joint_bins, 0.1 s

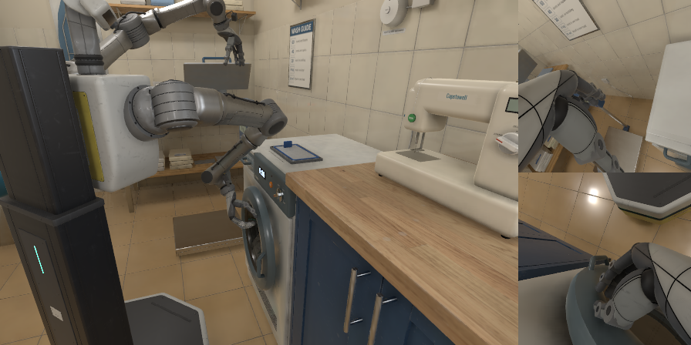R joints 78 30 -122 109 79 -82 -23, 445 -262 633, 24 -91 -34, -56 16 -81, 14, tips 17 39 132, 25 69 135, 7 69 135, -11 69 132. L joints 119 33 -77 56 -93 85 -131, 697 -38 1224, 0 0 -100, -100 0 0, 104, tips 9 10 133, 25 -112 135, 6 -113 135, -11 -113 131. Torso joints 613. Camera -444 -735 1211, 84 42 -35, 45 -89 0

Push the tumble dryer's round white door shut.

128 129 128 127 128 128 126 55 127 126 129 128 128 128 128 128 128 128 128 128 128 128 128 128 128 128 128 255 128 128 128 128 128 128 128 128 128 128 128 128 128
